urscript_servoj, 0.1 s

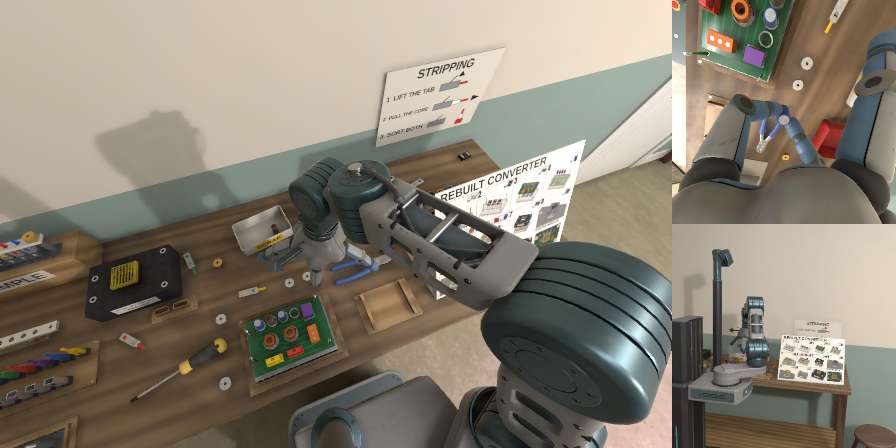R joints -35 -79 20 93 -7 63 53, 8 468 143, -7 3 -100, 39 92 0, 12, tips 0 -17 157, 119 0 142, 0 15 156, -122 0 139. Torso joints 578. Base. Head 70 58. Camera -36 228 696, 18 50 -85, 94 -34 0
servoj([-0.6028, -1.3802, 0.3556, 1.6192, -0.1203, 1.1023, 0.9262])
rq_move(235)
set_thumb([0.000, -0.017, 0.157])
set_index([0.119, 0.000, 0.142])
set_middle([0.000, 0.015, 0.156])
set_ring([-0.122, 0.000, 0.139])
set_torso([0.578])
set_base([0.000, 0.000, 0.0000])
set_head([1.2203, 1.0118])

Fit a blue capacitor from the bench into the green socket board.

servoj([-0.6443, -1.4717, 0.3218, 1.6720, -0.1308, 1.0884, 0.9373])
rq_move(254)
set_thumb([0.000, -0.007, 0.152])
set_middle([0.000, -0.001, 0.148])
set_ring([-0.123, 0.000, 0.139])
set_base([0.000, 0.000, -0.0004])
set_head([1.2191, 1.0119])
